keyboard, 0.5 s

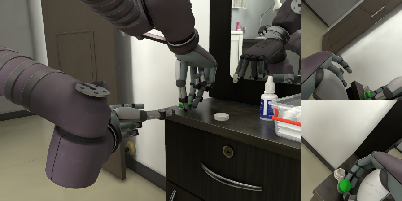R 85 152 641, -3 100 8, 63 -5 78, 18, tips 13 27 139, 24 64 141, 6 57 139, -9 34 63, -22 33 57. L -1 150 590, 80 1 60, 60 -5 -80, 61, tips 15 11 139, 15 -94 140, 6 -35 80, -9 -32 70, -22 -32 62. Camera 789, -1 21 98, 100 4 0

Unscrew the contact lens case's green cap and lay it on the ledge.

R> d1 x3 thumb 0 -6 2 index 0 2 0 middle 0 4 1 ring 0 -1 1 little 0 0 1 L> f1 x2 thumb 0 -3 0 index 0 2 0
